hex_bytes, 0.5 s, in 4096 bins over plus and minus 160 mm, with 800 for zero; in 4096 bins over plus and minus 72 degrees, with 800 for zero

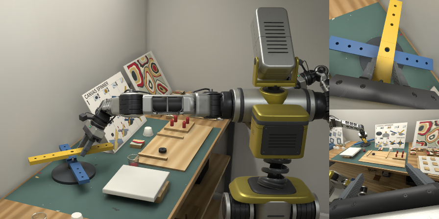R 529 602 1896, -94 34 -2, -6 -11 99, 110. L -330 780 1578, -52 82 -25, -43 0 90, 39. Base. Camera 877, 0 35 94, 100 -1 0

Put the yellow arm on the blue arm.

8008008008008008000007D97FF82F800800800FFC800800800
